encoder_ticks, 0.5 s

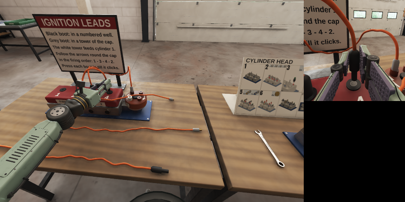R joints -110 87 89 114 11 12 82, 734 294 170, 96 -28 0, -28 -96 0, 18. Torso joints 563. Base. Camera 240 9 501, 76 8 -65, 11 -99 0
798,3034,3066,3341,2170,2189,2980,18,563,0,0,2048

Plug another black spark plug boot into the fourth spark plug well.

803,3039,3076,3335,2173,2190,2978,0,562,0,0,2048
